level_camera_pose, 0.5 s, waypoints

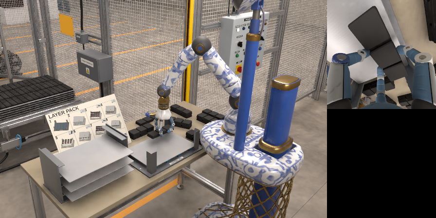R 10 911 1631, 0 100 0, 29 0 96, 57, tips 0 -35 145, 39 22 147, -28 13 145. Base. Camera 1773, 1 43 90, 100 -1 0
R502728658500600500529500596057t500500500i500500500m500500500 B500500500

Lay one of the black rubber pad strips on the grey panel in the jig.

R505729660500600500529500596042t500509498i478487494m512501497
